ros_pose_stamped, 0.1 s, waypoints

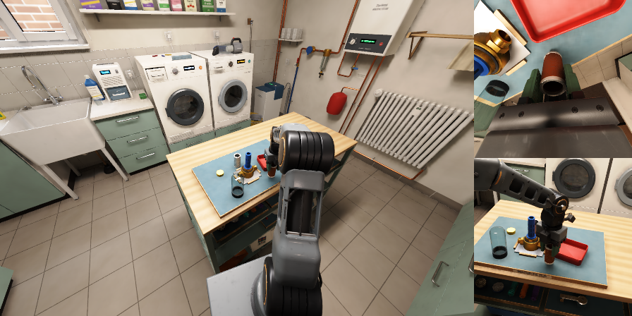R 507 -209 102, 0 0 -100, -17 -99 0, 37. Camera 21 140 656, 72 -23 -66, -31 -95 0
pose: {position: {x: 0.5065, y: -0.2087, z: 0.1025}, orientation: {x: -0.997, y: 0.083, z: -0.002, w: 0.002}}
gripper: {position: 0.0370}

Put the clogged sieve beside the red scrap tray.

pose: {position: {x: 0.5063, y: -0.2080, z: 0.0959}, orientation: {x: -0.997, y: 0.084, z: -0.002, w: 0.002}}
gripper: {position: 0.0320}
